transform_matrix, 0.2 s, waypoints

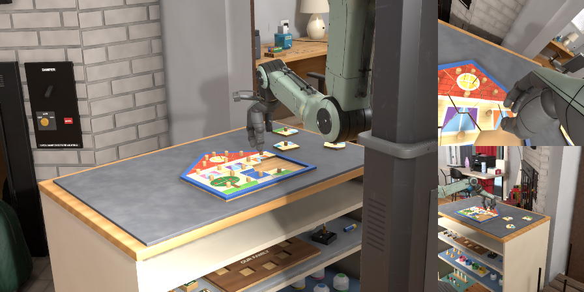R 567 -93 75, 0 1 -100, 91 -41 0, 19, tips 19 37 149, 31 75 150, 8 75 150, -13 49 79. Base. Camera -801 851 615, 82 -48 -31, -52 -85 -5
matrix: 0.410 0.912 0.003 0.567 0.912 -0.410 0.008 -0.093 0.009 0.000 -1.000 0.075; gripper: 0.019; thumb: 0.019 0.037 0.149; index: 0.031 0.075 0.150; middle: 0.008 0.075 0.150; ring: -0.013 0.049 0.079
base: 0.000 0.000 0.000

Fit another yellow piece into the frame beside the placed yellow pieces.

matrix: 0.533 0.846 -0.003 0.588 0.846 -0.533 0.003 -0.143 0.001 -0.004 -1.000 0.076; gripper: 0.018; thumb: 0.020 0.038 0.148; middle: 0.008 0.075 0.149; ring: -0.013 0.048 0.079
